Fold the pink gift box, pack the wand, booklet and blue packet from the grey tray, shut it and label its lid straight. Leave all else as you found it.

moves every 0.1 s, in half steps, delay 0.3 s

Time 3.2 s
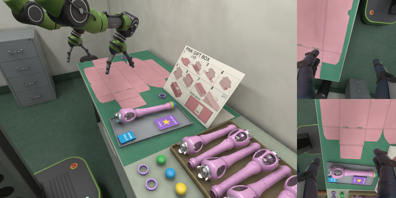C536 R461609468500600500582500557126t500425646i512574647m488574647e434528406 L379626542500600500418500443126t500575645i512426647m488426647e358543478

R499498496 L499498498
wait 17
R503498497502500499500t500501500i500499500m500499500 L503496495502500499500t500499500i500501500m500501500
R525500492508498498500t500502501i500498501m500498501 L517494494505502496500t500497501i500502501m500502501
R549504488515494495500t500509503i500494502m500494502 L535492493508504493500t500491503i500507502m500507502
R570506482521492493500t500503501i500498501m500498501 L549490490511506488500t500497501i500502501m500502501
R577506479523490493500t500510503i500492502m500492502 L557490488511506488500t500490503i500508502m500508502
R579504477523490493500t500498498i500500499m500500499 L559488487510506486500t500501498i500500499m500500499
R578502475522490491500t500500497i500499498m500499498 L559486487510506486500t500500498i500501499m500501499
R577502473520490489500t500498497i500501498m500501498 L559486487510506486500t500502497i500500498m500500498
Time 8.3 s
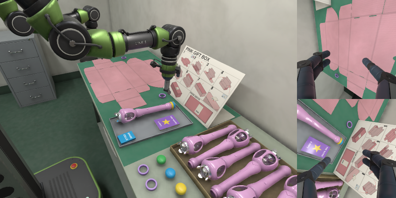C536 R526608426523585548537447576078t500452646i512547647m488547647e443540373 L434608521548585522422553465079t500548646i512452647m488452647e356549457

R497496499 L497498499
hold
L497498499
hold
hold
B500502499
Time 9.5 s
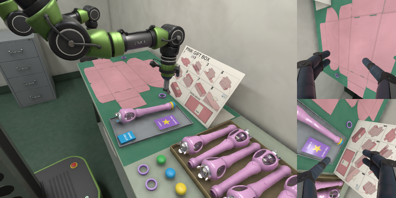C536 R525608426523585548538447576078t500451646i512547647m488547647e442541374 L434607522548585521422553466079t500548646i512452647m488452647e355549459

B505554481
B506559478
B506563476
B507566475
B507569475
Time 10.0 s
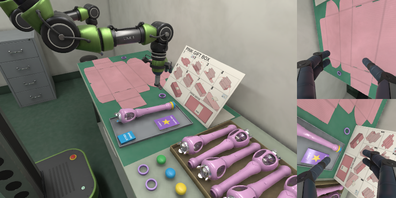C536 R516608437526585546542447574078t500451646i512547647m488547647e430540389 L431607537549585519420553470079t500548646i512452647m488452647e349549478

B508571474
B508571474
B507570474
B507568475
B507565476
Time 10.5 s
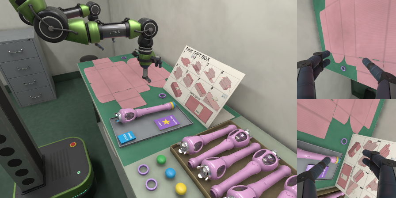C536 R504608453530585544548447570078t500451646i512547647m488547647e414540413 L428607561551585514418553478079t500548646i512452647m488452647e341549509

B506561477
B505556479
B505550481
B505544484
B504537486
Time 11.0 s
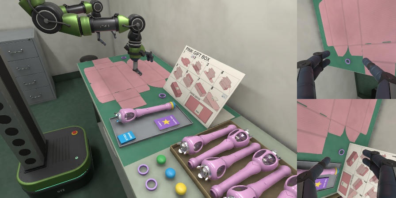C536 R493607471534585541554447565078t500451646i512547647m488547647e400541438 L427608585552585509416553485079t500548646i512452647m488452647e336549541

B502529489
B501520492
B501512496
hold
hold
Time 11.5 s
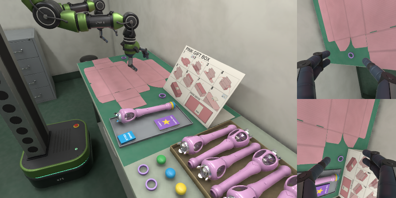C536 R488607482536585539558447562078t500451646i512547647m488547647e393541455 L428608600552585506416553490079t500548646i512452647m488452647e335549561

hold
hold
hold
hold
R497500502 L497502502
